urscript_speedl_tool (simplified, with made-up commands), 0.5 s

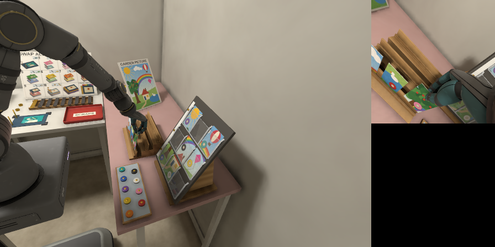R -164 481 621, -16 98 -7, 90 18 39, 0, tips 13 35 104, 17 45 105, 3 44 105. Base. Camera 611, 6 56 83, 99 -11 0

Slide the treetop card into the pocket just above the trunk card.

speedl(in_tool([-0.101, 0.076, -0.174, -0.12, -0.03, 0.10]), a=5)
rq_move(255)
set_thumb([0.000, 0.000, 0.000])
set_index([0.000, 0.000, 0.000])
set_middle([0.000, 0.000, 0.000])
set_base([0.000, 0.000, 0.000])
